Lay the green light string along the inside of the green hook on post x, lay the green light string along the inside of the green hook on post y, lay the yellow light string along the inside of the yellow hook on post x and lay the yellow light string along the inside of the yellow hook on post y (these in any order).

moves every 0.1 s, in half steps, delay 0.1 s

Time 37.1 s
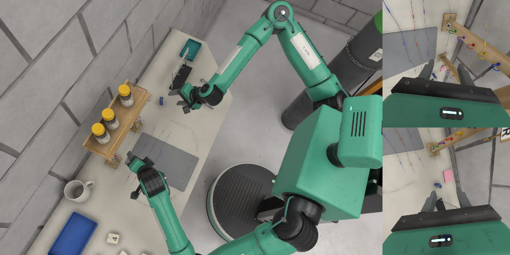C566 R506749389438573528437432537051e599671436 L466763325461568562431434529060e529766220

hold
hold
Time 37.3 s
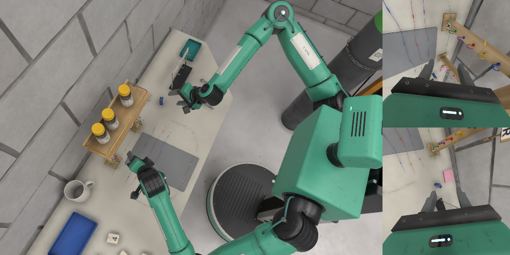C566 R506749389438573528437432537051e599671436 L466763325461568562431434529060e529766220

hold
hold
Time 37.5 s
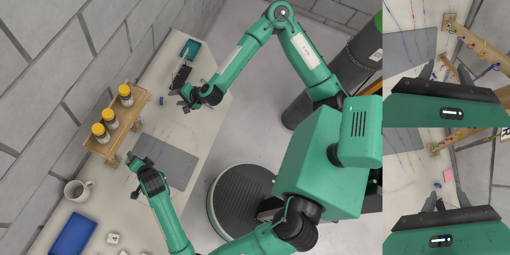C566 R506749389438573528437432537051e599671436 L466763325461568562431434529060e529766220

done
